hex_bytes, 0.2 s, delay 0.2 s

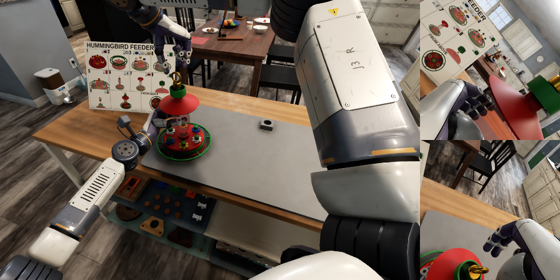R -102 229 546, 0 100 0, 66 0 75, 41, tips 14 19 124, 24 75 125, 6 75 125, -10 40 65, -22 39 59. L -105 394 544, 90 0 43, 43 0 -90, 52, tips 15 -11 124, 21 -78 126, 4 -78 125, -12 -78 122, -28 -75 109. Base. Head -33 44. Camera 547, 0 69 72, 100 0 0

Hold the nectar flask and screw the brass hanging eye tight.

80080080080080080094B8008008008008008008008008008008008008008008008008008008008008009E57F17FE80080080080080D80A7F780080080080F80D800800800800800800
